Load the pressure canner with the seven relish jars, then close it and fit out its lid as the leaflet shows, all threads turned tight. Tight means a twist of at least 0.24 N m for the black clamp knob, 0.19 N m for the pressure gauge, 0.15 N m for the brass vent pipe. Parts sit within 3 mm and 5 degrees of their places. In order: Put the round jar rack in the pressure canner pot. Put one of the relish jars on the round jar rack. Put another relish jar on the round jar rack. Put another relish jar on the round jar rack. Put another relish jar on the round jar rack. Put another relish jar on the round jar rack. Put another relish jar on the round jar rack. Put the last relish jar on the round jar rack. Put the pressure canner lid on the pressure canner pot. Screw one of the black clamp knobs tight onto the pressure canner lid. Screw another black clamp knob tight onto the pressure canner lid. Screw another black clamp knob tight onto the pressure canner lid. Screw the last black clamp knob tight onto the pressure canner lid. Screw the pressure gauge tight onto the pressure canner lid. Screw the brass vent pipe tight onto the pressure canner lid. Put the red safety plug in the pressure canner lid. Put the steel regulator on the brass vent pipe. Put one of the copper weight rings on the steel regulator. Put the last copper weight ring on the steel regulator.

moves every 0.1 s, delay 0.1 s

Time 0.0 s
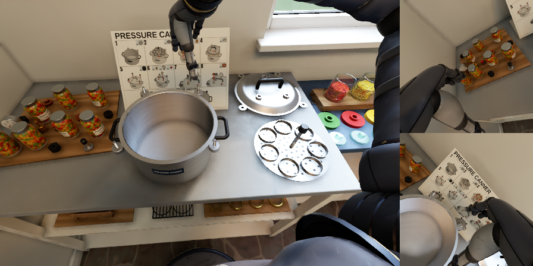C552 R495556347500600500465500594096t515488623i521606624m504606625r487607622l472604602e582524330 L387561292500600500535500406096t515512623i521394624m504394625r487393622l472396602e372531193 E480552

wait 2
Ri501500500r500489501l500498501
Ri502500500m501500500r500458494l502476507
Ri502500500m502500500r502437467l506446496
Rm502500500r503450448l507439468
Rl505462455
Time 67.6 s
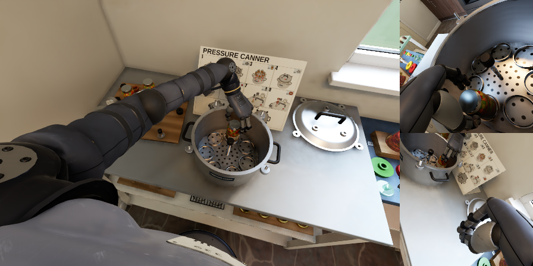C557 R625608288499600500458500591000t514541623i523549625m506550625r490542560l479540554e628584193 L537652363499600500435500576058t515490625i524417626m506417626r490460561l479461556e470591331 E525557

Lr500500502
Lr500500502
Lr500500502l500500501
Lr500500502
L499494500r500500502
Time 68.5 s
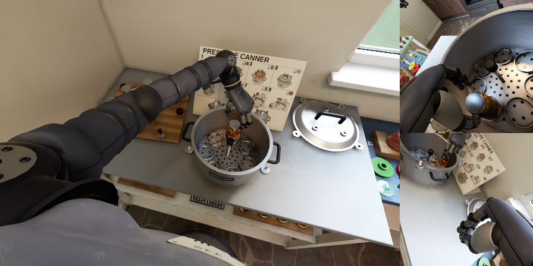C557 R625609288499600500458500591000t514541623i523549625m506550625r490542560l479540554e627584193 L535640363499600500433499574058t515490625i524417626m506417626r490460566l479461560e462589333 E525557

L455472505500479500500
L441490508499472499500
L436500513499468499500
Rt500503499 L439505520500467500500
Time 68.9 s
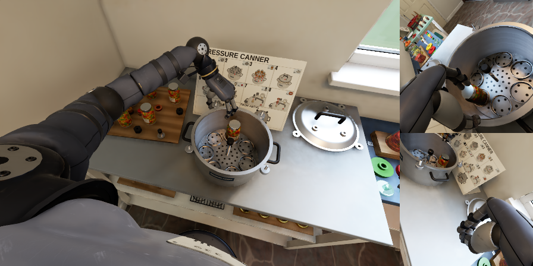C557 R625609288499600500458500591000t514541623i523549625m506550625r490542560l479540554e627584193 L517633365500600500413500549058t515490625i524417626m506417626r490460566l479461560e442590332 E525557

L446508529500466500500
L455509538500466500500
L461510547500466500500
L465511553500466500500
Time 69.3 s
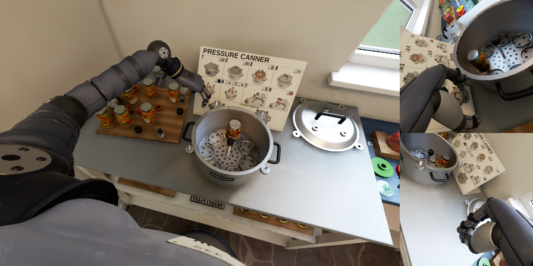C557 R625609288499600500458500591000t514541623i523549625m506550625r490542560l479540554e628584193 L495636379500600500400500501058t515490625i524417626m506417626r490460566l479461560e420590324 E525557

L467512556500466501500e499495503
L469511554500467501500
L471510551501468500500
L475509544501472500500
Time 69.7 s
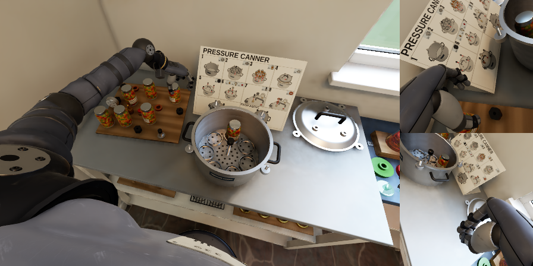C557 R625608287499600500458500591000t514541623i523549625m506550625r490542560l479540554e628584193 L479641404501600499414500448058t515490625i524417626m506417626r490460566l479461560e420588325 E525557

L480507537501478501500
L486506527501484501500
L492507517501489501500
L496506509501494501500
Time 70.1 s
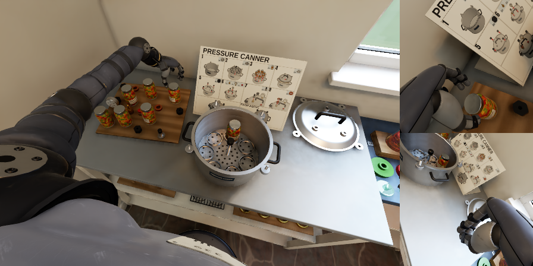C557 R625608288499600500458500591000t514541623i523549625m506550625r490542560l479540554e628584193 L472644416500600499431500428058t515490625i524417626m506417626r490460566l479461560e424588328 E525557

hold
L500500501
Rm499498499
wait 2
L501507500
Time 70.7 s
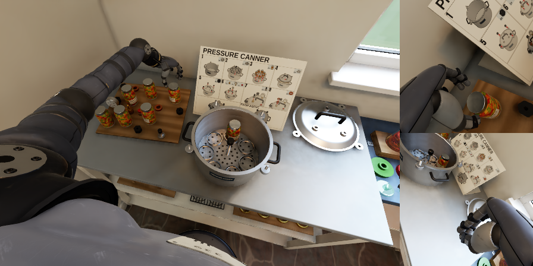C557 R625608288499600500458500591000t514541623i523549625m506550625r490542560l479540554e628584193 L472645417500600500432500427058t515490625i524417626m506417626r490460566l479461560e425588328 E525557

L501515500
L501518500
L500516501
Rt500502500 L500510500
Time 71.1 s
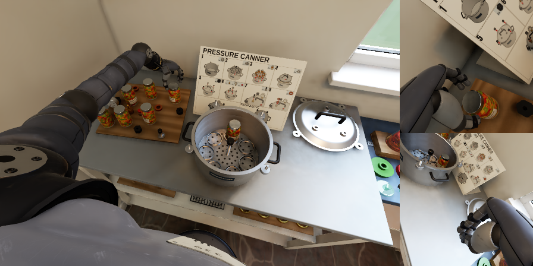C557 R625608288499600500458500591000t514542622i523549625m506550625r490542560l479540554e628584193 L472650418500600500432500427058t515490625i524417626m506417626r490460566l479461560e427589328 E525557

hold
hold
hold
Lt500496500i500504500m500505500
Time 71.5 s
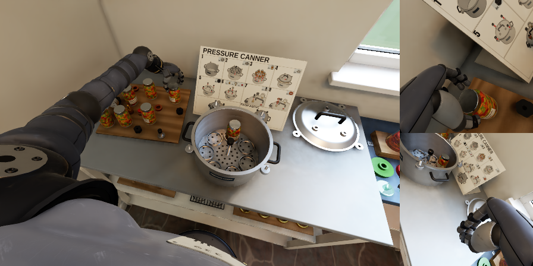C557 R625608288499600500458500591000t514542623i523549625m506550625r490542560l479540554e628584193 L472652418500600500432500427058t515490625i524417626m506417626r490460566l479461560e428590328 E525557

Rt500503499 Lt500495500i500505500
Li500505500m500506500
Lt500496500i500505500m500506500
Lt500496500i500505500m500506500
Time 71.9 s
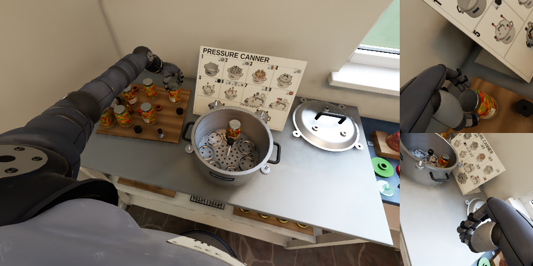C557 R625608288499600500458500591000t514542623i523549625m506550625r490542560l479540554e628584193 L472652418500600500432500427048t515485625i524422626m506423626r490460566l479461560e428590328 E525557

Lt500496500i500505500m500506500
Lt500500499i500506500m500503500
Lt500501500i500506500m500501499
Lt500494499i500502499m500504498
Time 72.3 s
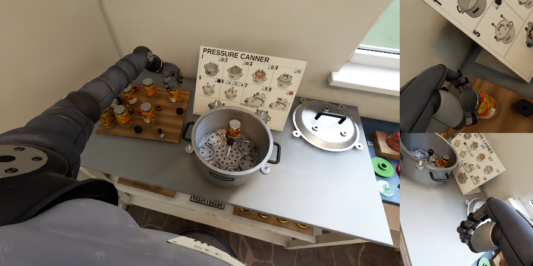C557 R625608288499600500458500591000t514542623i523549625m506550625r490542560l479540554e628584193 L472652418500600500432500427042t515484625i524427626m506427626r490460566l479461560e428590328 E525557

Lt501481497i499506498m500509497r500500498l500499498
Lt502476495i499508498m500510497r500500497l501500497
Lr500500497l501499497
L500498500i499509498m499511497r500500497l501499497
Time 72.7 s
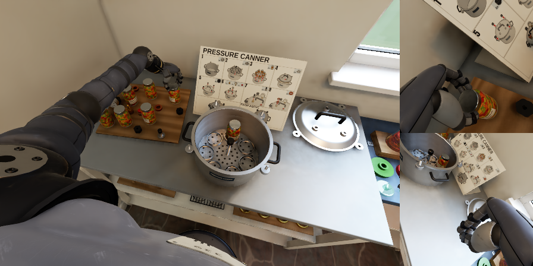C557 R625608288499600500458500591000t514542623i523549625m506550625r490542560l479540554e628584193 L472652418500600500432500427039t515482624i524429625m506428625r490460564l479461558e428590328 E525557

L500490500i498510498r500500497
L500478500t501478496r500500497l500500498
L500461501t502475494i499512497m500513496r500500497l500500498
L500446500t502472493i499513497m500514496l500500498
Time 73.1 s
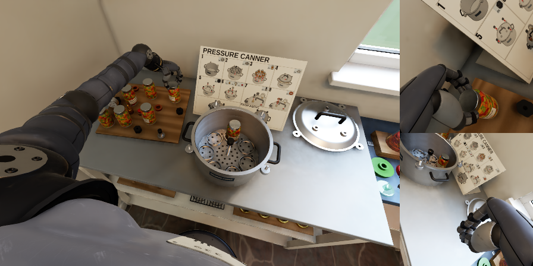C557 R625608287499600500458500591000t514542623i523549625m506550625r490542560l479540554e628584192 L472647417500600500432500427039t515482624i523428625m506428625r490460560l479460554e425588328 E525557

L500437500t502471492i499514496m500515495r500499497l500499498
L500435499l500499498e487475506
L503434496499499500500e490475507
L508437491499498500500r499499499l500499499e491478505
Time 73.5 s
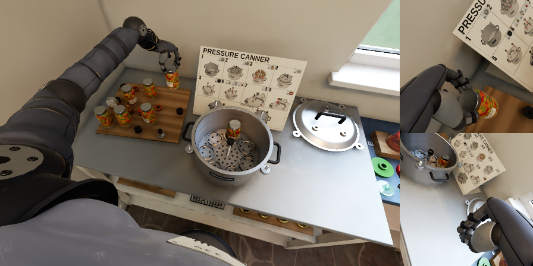C557 R625608288499600500458500591000t514542623i523549625m506550625r490542560l479540554e628584193 L472624418500600501432500427038t515482624i524429625m506428625r490459557l478459552e421581330 E525557

L518447479500495500500
L528459468500491500500
L536479458500489500500
L541495453499488500500
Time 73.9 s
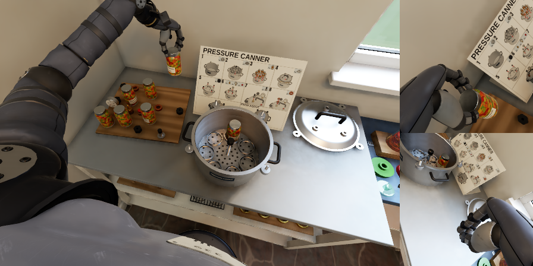C557 R625608287499600500458500591000t514542623i523549625m506550625r490542560l479540554e628584193 L481600408500600501439500420038t515482624i524429625m506428625r490458556l478458551e416574330 E525557

L543506450499487500500
L544507451500486499500
L543508452500486499500
L544508452499487500500
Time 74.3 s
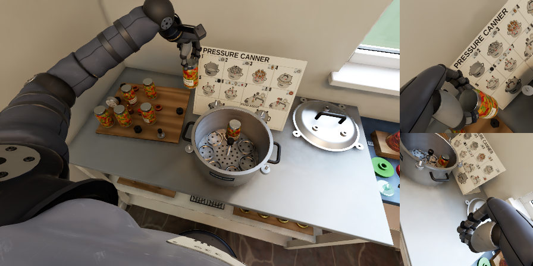C557 R625608287499600500458500591000t514542623i523549625m506550625r490542560l479540554e628584193 L497602390499600501454500411038t515482624i524429625m506428625r490458556l478458551e418579330 E525557

L545510453499487500500
L547512457500487500500
L549516461500487500500
L550520465499487500500e555517500
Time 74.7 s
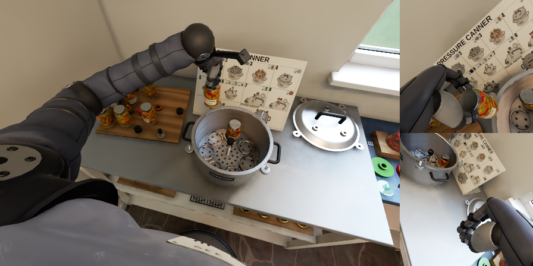C557 R625608288499600500458500591000t514542623i523549625m506550625r490542560l479540554e628584193 L516607370500600500472500404038t515482624i524429625m506428625r490458556l478458551e434587332 E525557

L551523469499488500500e557515496
L552525472500489500500e557514492
L549533475500490500500e552516486
L542540479500491500500e544516482
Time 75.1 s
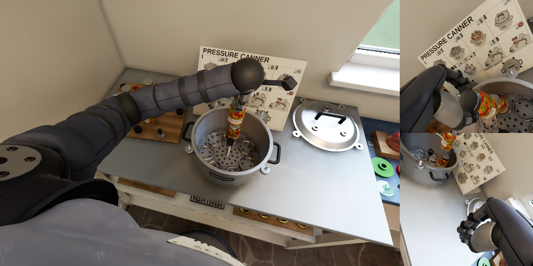C557 R625608287499600500458500591000t514542623i523549625m506550625r490542560l479540554e628584193 L540619355500600500491500400038t515482624i524429625m506428625r490458556l478458551e463596329 E525557

L530546485500493500500e528516482
L518547491500496500500
L507538496500498500500
L501525499
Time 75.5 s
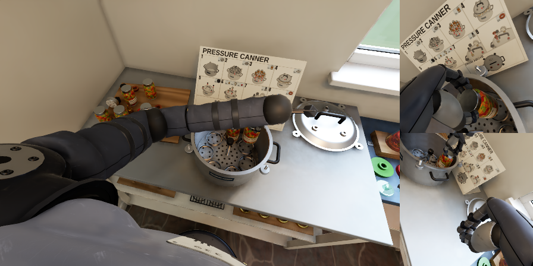C557 R625609288499600500458500591000t514542623i523549625m506550625r490542560l479540554e627584193 L551636350499600500500500400038t515482624i524429625m506428625r490458556l478458551e471601323 E525557

L499511500
L499503499
hold
hold
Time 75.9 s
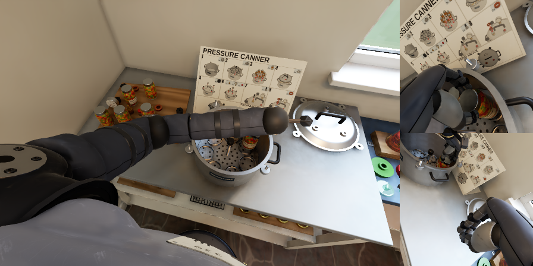C557 R625608287499600500458500591000t514542623i523549625m506550625r490542560l479540554e628584193 L552643350499600500501500400038t515482624i524429625m506428625r490458556l478458551e472603321 E525557

hold
hold
hold
hold
hold
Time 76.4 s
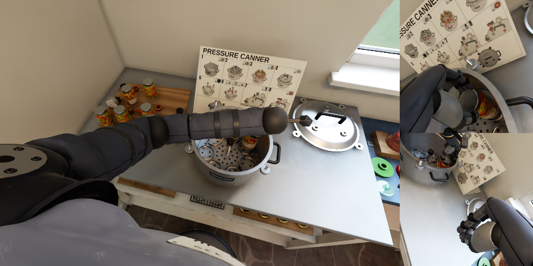C557 R625608288499600500458500591000t514542623i523549625m506550625r490542560l479540554e627584193 L552643350499600500500500400038t515482624i524429625m506428625r490458556l478458551e471603321 E525557

hold
L499506501
L499513501
L499515501
L500513500
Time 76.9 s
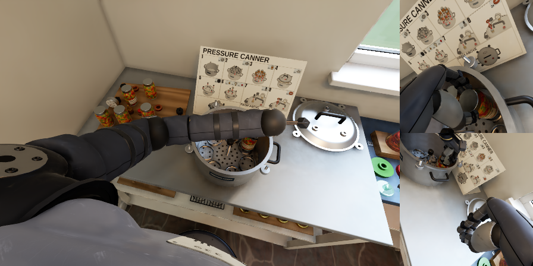C557 R625608288499600500458500591000t514542623i523549625m506550625r490542560l479540554e627584193 L552647350499600500500500400038t515482624i524429625m506428625r490458556l478458551e471604320 E525557

L500511500
L500509499
L500505499500500499500
hold
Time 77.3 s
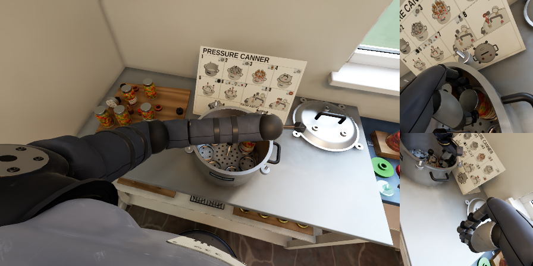C557 R625609288499600500458500591000t514542623i523549625m506550625r490542560l479540554e627584193 L552652350500600500500500400038t515482624i524429625m506428625r490458556l478458551e471606319 E525557

hold
hold
Lt500485497i499507499m500507498
L500499500t501500500i500501500m500501500
Lt500501500i500499500m500499500
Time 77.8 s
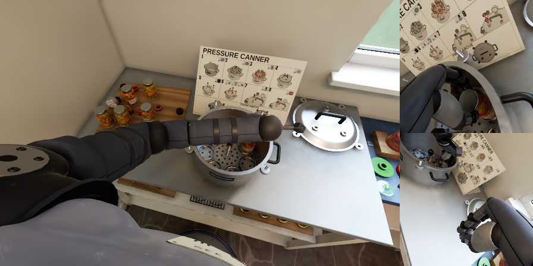C557 R625609288499600500458500591000t514542623i523549625m506550625r490542560l479540554e627584193 L552652350500600500500500400040t515483624i524428625m506428626r490458556l478458551e471606319 E525557

Lt500502500i500497500m500497500
L499500500t500502500i500496500m500496500
Lt500506500i500492500m500492500r500501502l500501501
Lt500507500i500491500m500492500l500500503
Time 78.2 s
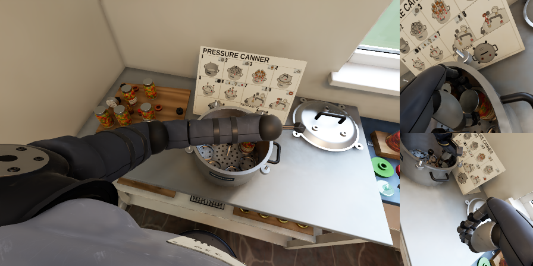C557 R625608288499600500458500591000t514542623i523549625m506550625r490542560l479540554e628584193 L552652350500600500500500400048t515487624i524423625m506423626r490458557l478458551e471606319 E525557

Lt500504500r500501506l500501503
Li499497500r500501504l501502506
Lt500499500
Lr500500502l500500503
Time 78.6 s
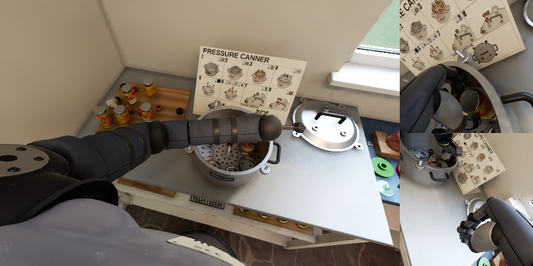C557 R625608288499600500458500591000t514542623i523549625m506550625r490542560l479540554e627584193 L552652350500600500500500400058t515491624i524417625m506417626r490460562l478461557e471606319 E525557

Lr500500502l500500502
Lr500500502
Lr500500502
Lr500500502
L500494500
L499485500e500493507
L493473503500499500500
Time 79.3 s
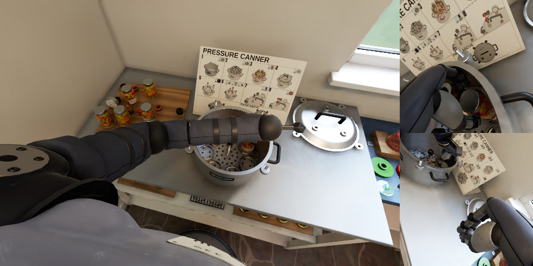C557 R625608288499600500458500591000t514542623i523549625m506550625r490542560l479540554e627584193 L552651350500600500500500400058t515490624i524417625m506417626r490460565l478461559e471606319 E525557

L482462507500497500500
L466464512500495500500
L450478517500493500500
L439491520500491500500e451497507
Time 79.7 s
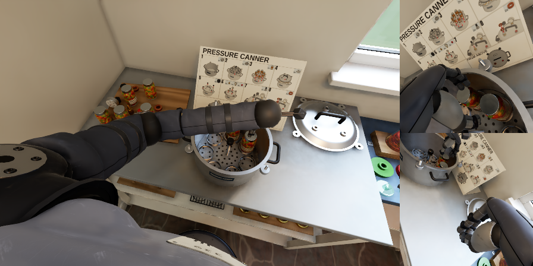C557 R625609288499600500458500591000t514542623i523549625m506550625r490542560l479540554e627584193 L544638353500600500505500400058t515490624i524417625m506417626r490460566l478461559e465602324 E525557

L436496521499490500500e448495504
L437497521499491501500e449494500
L438497521500491501500e450492497
L438497520500491501500e450490495
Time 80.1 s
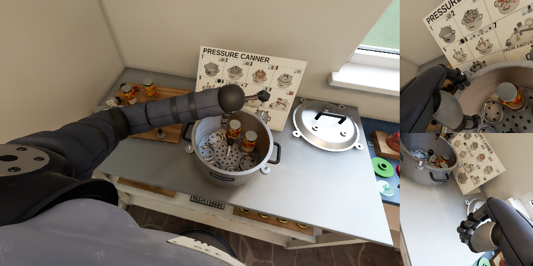C557 R625608288499600500458500591000t514542623i523549625m506550625r490542560l479540554e628584193 L515635363500600499519499402058t515490624i524417625m506417626r490460566l478461559e438600324 E525557

L438497520500490500500e451487493
L438497521500490500500e453485491
L437497522500491500500e455482490
L437497521500491500500e457480488
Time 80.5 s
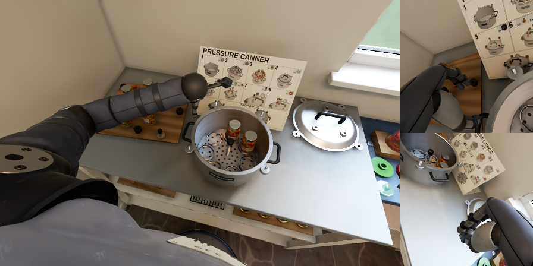C557 R625609288499600500458500591000t514542623i523549625m506550625r490542560l479540554e628584193 L488633371500600500533500406058t515490624i524417625m506417626r490460566l478461559e418593321 E525557

L438496521500491500500e460478487
L438497521500491501500e463476487
L438498521500491501500
L444508518500491500500
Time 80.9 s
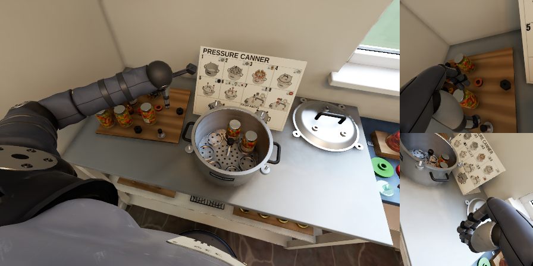C557 R625609288499600500458500591000t514542623i523549625m506550625r490542560l479540554e628584193 L462632380500600500545500411058t515490624i524417625m506417626r490460566l478461559e402583315 E525557

L456523515501493500500
L471531510501496500500
L487528504500498500500
L497518501
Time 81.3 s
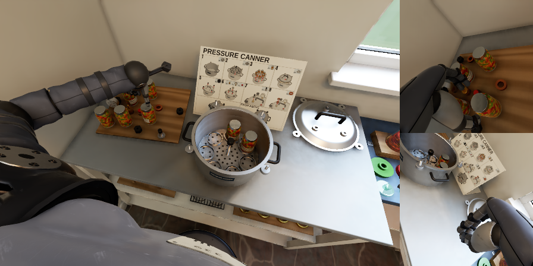C557 R625608288499600500458500591000t514542623i523549625m506550625r490542560l479540554e628584193 L445641386500600500553500415058t515490624i524417625m506417626r490460566l478461559e398582311 E525557

L501508500
hold
hold
L500507500
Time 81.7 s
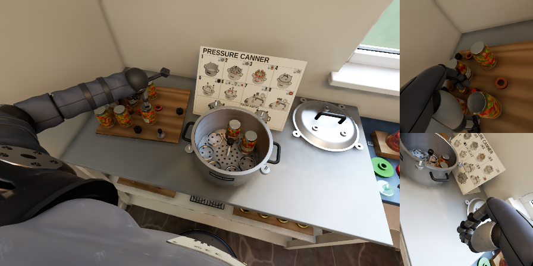C557 R625609288499600500458500591000t514542623i523549625m506550625r490542560l479540554e627584193 L445645386500600500553500415058t515490624i524417625m506417626r490460566l478461559e398583311 E525557

L501515500
L501519500
L501517501
L501510500
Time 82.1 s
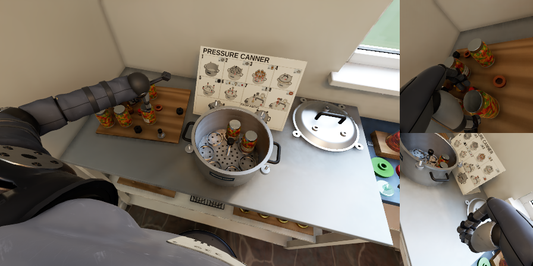C557 R625608288499600500458500591000t514542623i523549625m506550625r490542560l479540554e628584193 L445651386500600500553500415058t515490624i524417625m506417626r490460566l478461559e400587311 E525557

hold
hold
Lt500496500i500504500m500505500
Lt500495500i500505500
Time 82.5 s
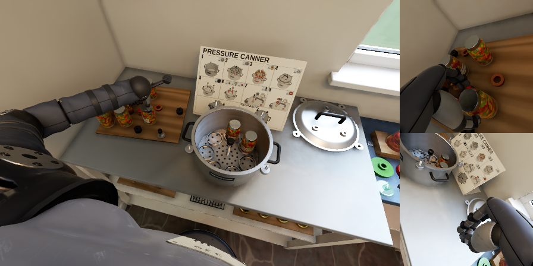C557 R625608288499600500458500591000t514542623i523549625m506550625r490542560l479540554e628584193 L445652386500600500553500415058t515490624i524417625m506417626r490460566l478461559e400587311 E525557

Li500505500m500506500
Lt500496500i500505500m500506500
Lt500496500i500505500m500506500
Lt500496500i500505500m500506500
